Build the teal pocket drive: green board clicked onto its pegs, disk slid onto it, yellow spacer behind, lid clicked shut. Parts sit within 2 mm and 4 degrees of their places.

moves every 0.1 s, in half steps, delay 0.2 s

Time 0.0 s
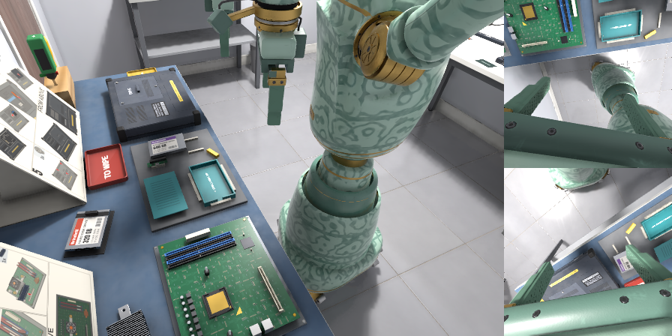C543 R484583456500600500503500400110e492536528 L510574370500600500496500600110e576507342

hold
B501503505
B502511517
L502500496 B503522534
R501500492 L501502492 B504533550
B506541561
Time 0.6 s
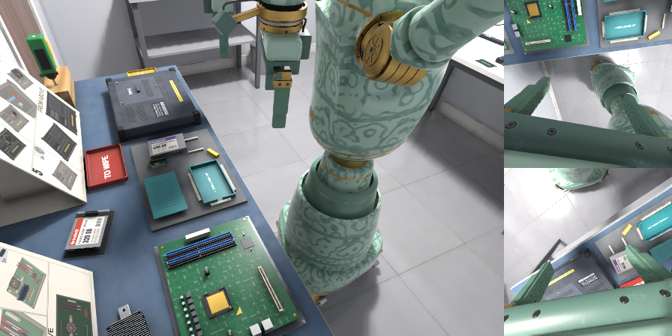C543 R484584448500600499508499400110e488536519 L514574362500600499491501600110e581507337

B506545567
B506545569
B505543566
B505538558
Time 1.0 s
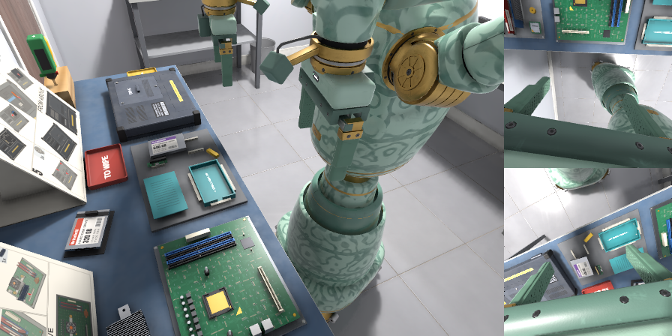C543 R486584409500600500527500404110e478536481 L532574331500600500473500596110e603507319

B504529544
B503518528
hold
R499498508
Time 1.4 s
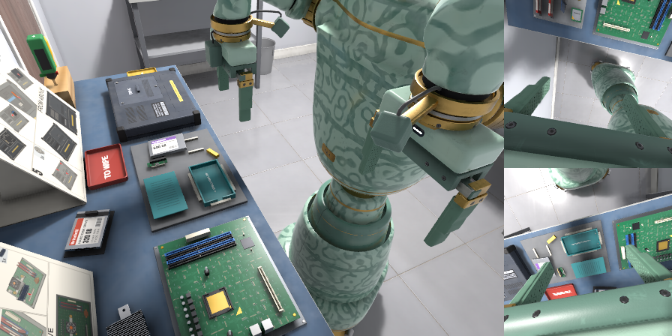C543 R493584383500600500539500408110e475536453 L549575312500600500460500592110e620507310

hold
hold
hold
hold
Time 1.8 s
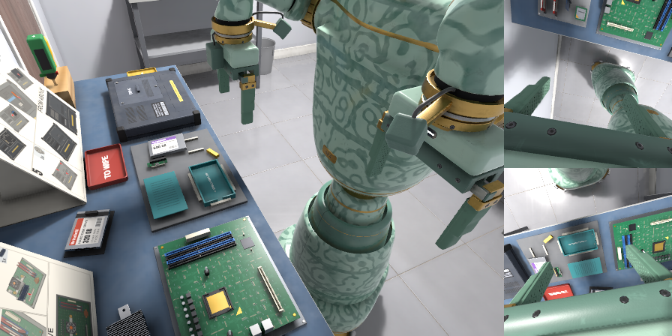C543 R493584384500600500539500408110e475536453 L549574312500600500460500592110e620507310

hold
R497500503500504500460
R489500506500510500460
R470498513500526500460
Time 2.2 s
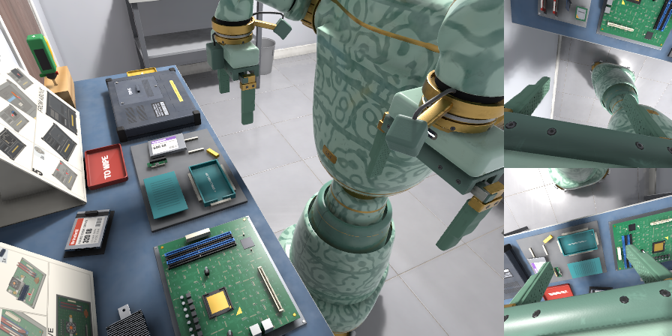C543 R493584384500600500539500408105e474536453 L549574312500600500460500592110e620507310

R451498522500540500483
R435500531500554500500
R425504533500562500500
R422514534500566500500
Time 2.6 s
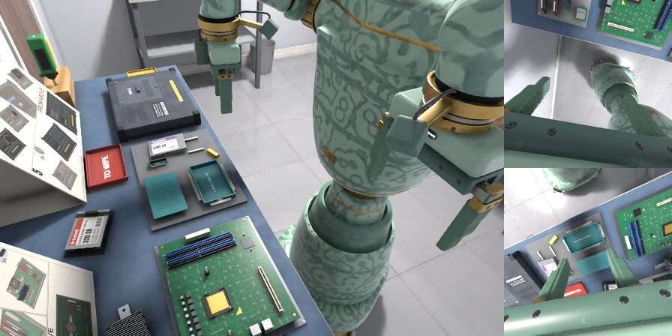C543 R484584388500600500513500401057e473537459 L549574312500600500460500592110e620507310

R421528536500568500500
R421548536502568501500
R420562535502566501500
R421572536499566502500
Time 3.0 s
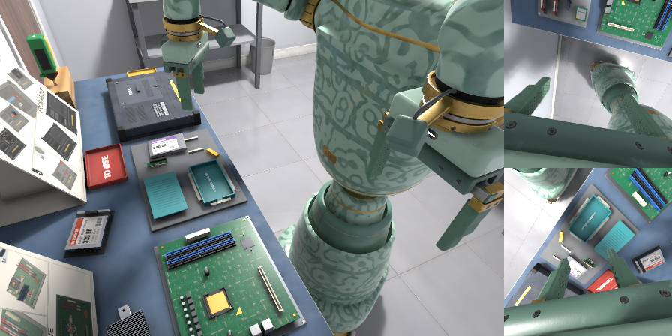C543 R469588395501600499470500405057e471540466 L549574312500600500460500592110e620507310

R421574536499566502500
R422574534499566502500e492558525
R426574531500562500500
R438574528500554500500
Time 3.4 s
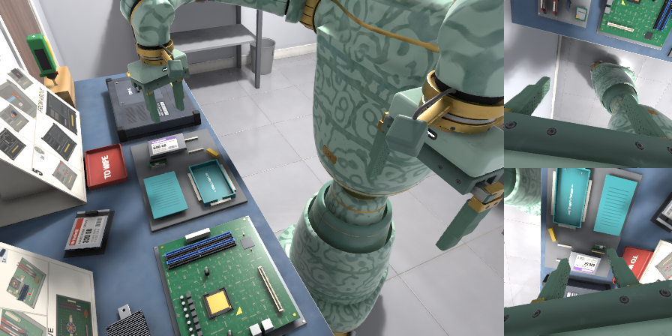C543 R453603403500600500429500430057e469549472 L549574312500600500460500592110e620507310

R452574521499540502500
R473574512499524502500
R489572504499510502500
R498564499
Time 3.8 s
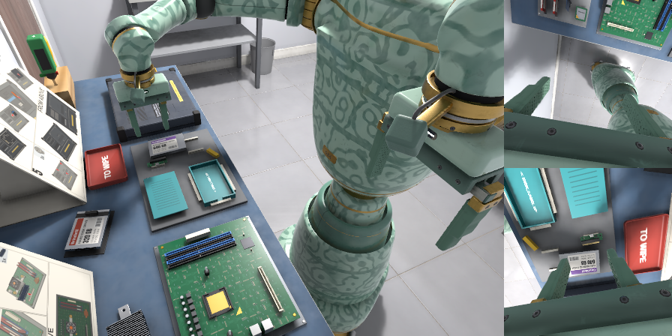C543 R440619408501600500409500459057e468560475 L549574312500600500460500592110e620507310

R501554498
R503534499
R502518501
hold
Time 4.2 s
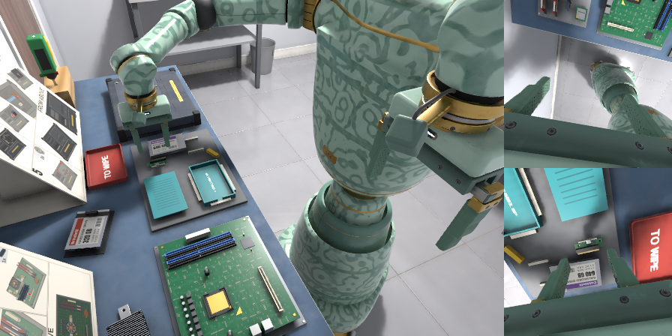C543 R440632409500600500408500461057e468568475 L549574312500600500460500592110e620507310

hold
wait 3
R503498499
hold
hold
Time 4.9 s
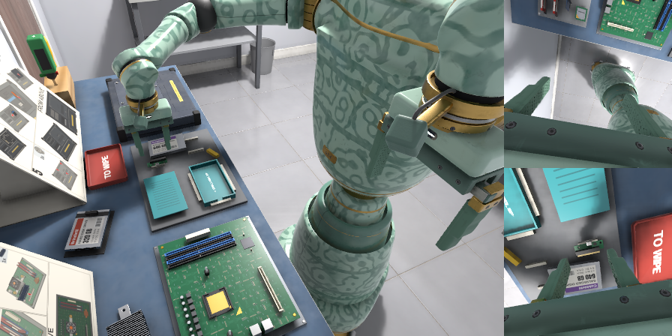C543 R440633409500600499408500461057e468569475 L549574312500600500460500592110e620507310

hold
R500502500
R500508500502500501500
R502518501
R501524503
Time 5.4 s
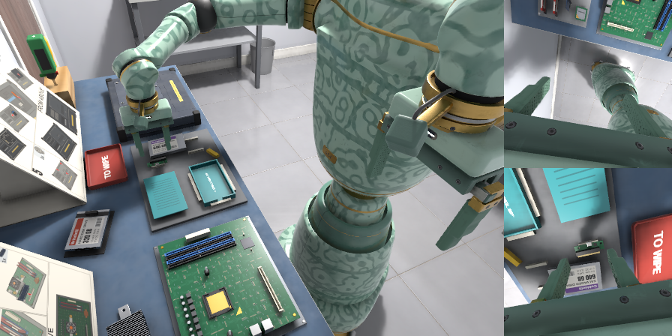C543 R440634408500600500408500461057e468570474 L549574312500600500460500592110e620507310

R501526503
R499524502
R500518500
R500512500
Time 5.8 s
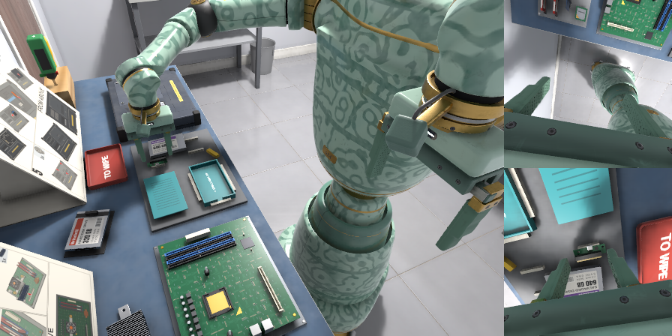C543 R440639409500600500408500461057e469572474 L549574312500600500460500592110e620507310

hold
R502502501
R502500501500500500475
hold
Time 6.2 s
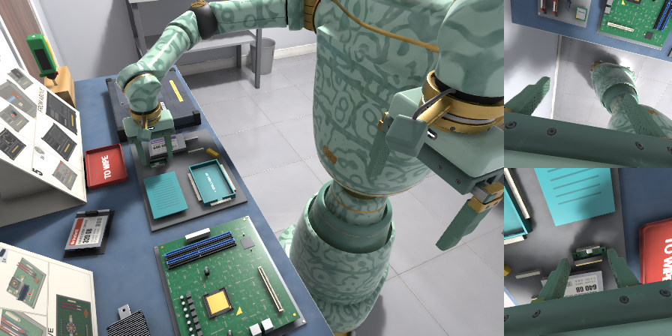C543 R440641409500600500408500461057e469573473 L549574312500600500460500592110e620507310

hold
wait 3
R500490500
R500482500
R503472499
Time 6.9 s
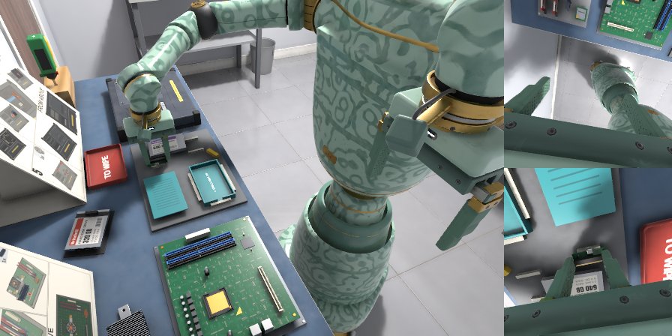C543 R440641409500600500408500461042e469573473 L549574312500600500460500592110e620507310

R508468497
R529476484501500498500
R554488471502500496500
R578498455504500495500
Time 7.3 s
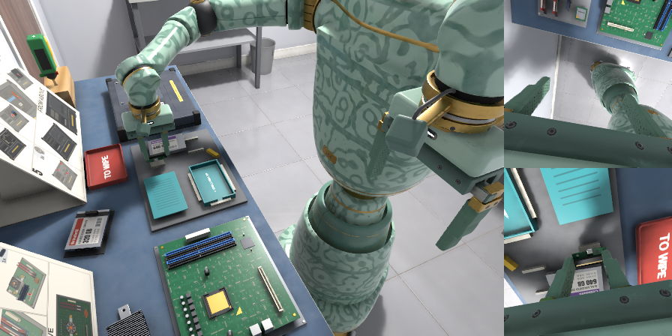C543 R441636408500600500408500461042e468571474 L549574312500600500460500592110e620507310

R594500445503498493500
R602500441504498491500e504516450
R603498442504500491500
R602498441503500493500
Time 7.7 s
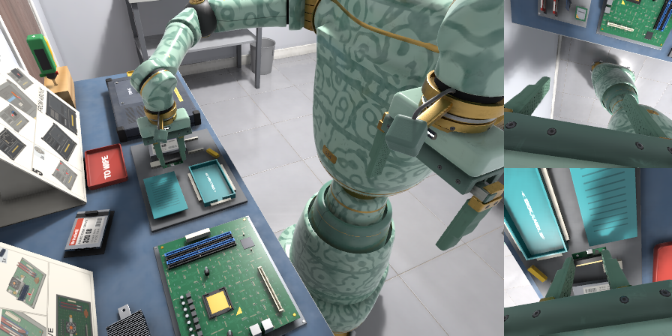C543 R455635399503600502408503461042e468571468 L549574312500600500460500592110e620507310

R594500445501500492500
R572504459501500494500
R546508474502500496500
R523508488
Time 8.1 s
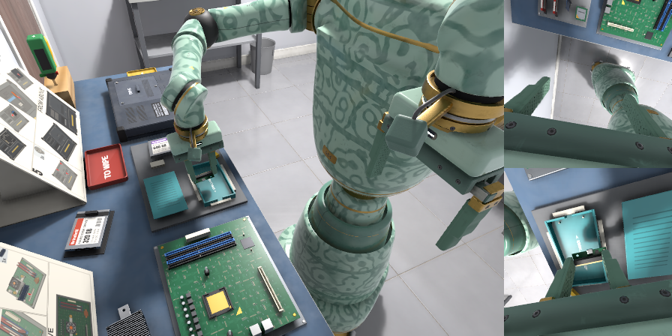C543 R475635386509600504409510461042e470574456 L549574312500600500460500592110e620507310

R509508495
R502504501498500499500
R499502502
hold
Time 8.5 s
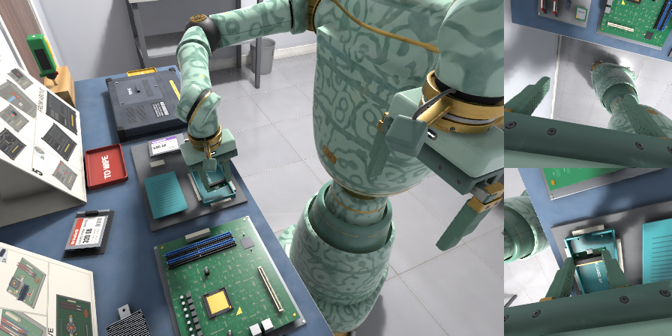C543 R482637383510599505409511461042e471576451 L549574312500600500460500592110e620507310

hold
R503500499
R504500495
R503502493
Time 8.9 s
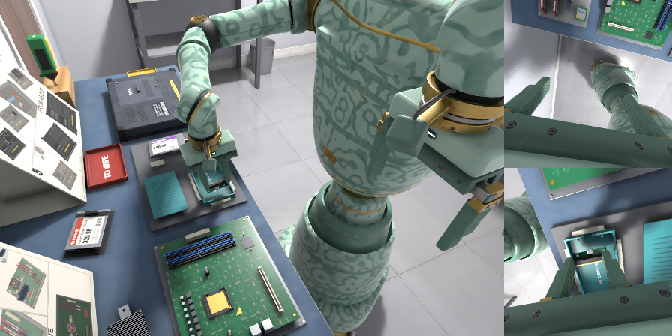C543 R482637383511599505409511461042e471576452 L549574312500600500460500592110e620507310

R505506489
R507508490
R507508490
R503508493
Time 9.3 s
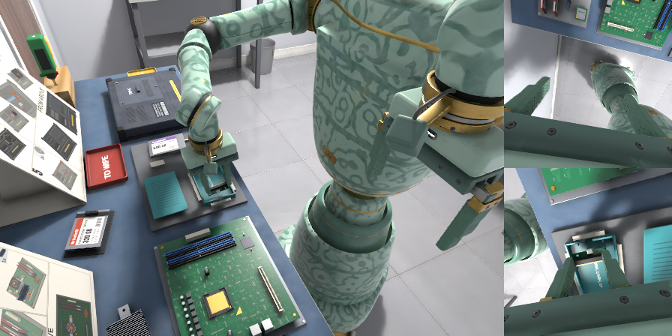C543 R483638381511599505409512461042e472577449 L549574312500600500460500592110e620507310

R502508494
R502506496500500500500
R502504496
R501504498
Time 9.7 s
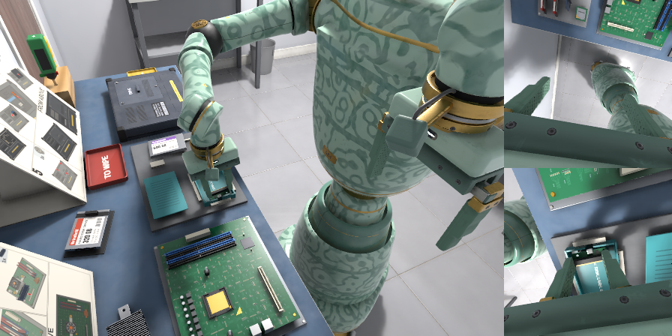C543 R483640379511599505409512461042e472577448 L549574312500600500460500592110e620507310

R500504500
R501504503
R502504501
R500504500
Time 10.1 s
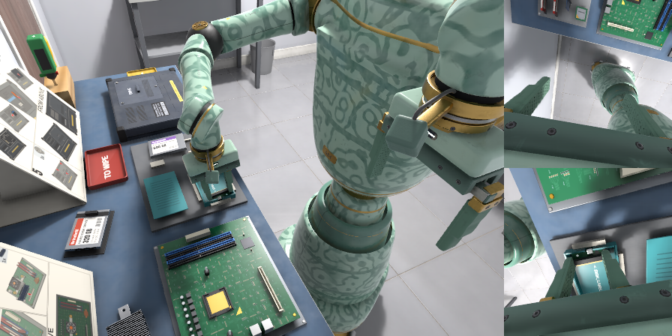C543 R483641379511599505409512461042e473578448 L549574312500600500460500592110e620507310

R500502500
hold
hold
R502498501500500500510
R502500501500500500506
